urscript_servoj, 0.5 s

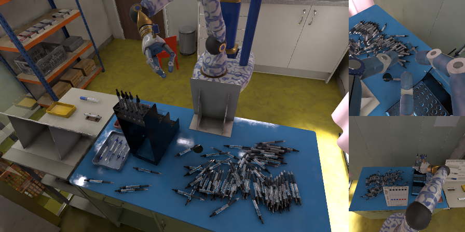R joints 31 8 -2 99 61 74 15, 541 -61 430, 56 63 -53, 52 -77 -37, 27, tips 0 -21 147, 19 10 146, -18 11 146. Torso joints 540. Base. Camera 1076 251 858, -60 -33 -73, -41 91 -7
servoj([0.5471, 0.1472, -0.0311, 1.7342, 1.0689, 1.2857, 0.2585])
rq_move(207)
set_thumb([0.000, -0.021, 0.147])
set_index([0.019, 0.010, 0.146])
set_middle([-0.018, 0.011, 0.146])
set_torso([0.540])
set_base([0.000, 0.000, 0.0000])

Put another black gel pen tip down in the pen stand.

servoj([0.2821, 0.1482, 0.0499, 1.7632, 0.6083, 1.0062, 1.1868])
set_index([0.019, 0.011, 0.147])
set_base([0.000, 0.000, -0.0001])
